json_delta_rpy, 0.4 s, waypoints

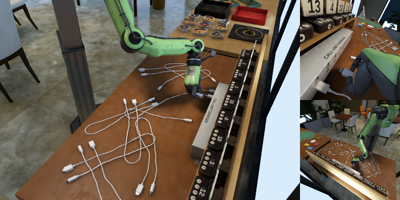R 351 -568 849, 18 -24 -95, -75 -66 3, 6, tips 18 32 106, 18 61 108, 7 45 63, -10 43 55. Base. Camera -175 -1244 1536, 30 70 -65, 92 -39 1

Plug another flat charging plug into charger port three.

{"arm": {"position": {"x": 13.8, "y": -14.0, "z": -24.9}, "rotation": {"roll": 1.6, "pitch": -2.3, "yaw": 1.0}, "grip": 0.00, "thumb": {"thumb_x": 1.4, "thumb_y": 16.0, "thumb_z": -8.1}, "index": {"index_x": 4.0, "index_y": -17.0, "index_z": -11.1}, "middle": {"middle_x": 0.0, "middle_y": 0.1, "middle_z": 0.0}, "ring": {"ring_x": 0.0, "ring_y": 0.1, "ring_z": 0.0}}, "base": {"forward": 0.1, "left": 0.0, "turn_left": 0.0}}
